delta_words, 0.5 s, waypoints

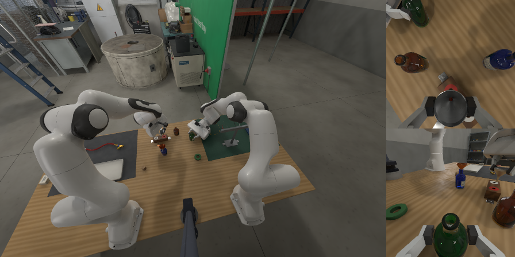R -7 852 631, -71 16 -68, -69 0 72, 47. L -241 801 630, 45 87 -20, -41 0 -91, 43. Camera 1758, 0 77 64, 100 0 0

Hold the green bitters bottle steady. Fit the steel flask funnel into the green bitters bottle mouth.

R right 0 tipaway 0 close 8 L right 20 up 17 ccw 4 close 10
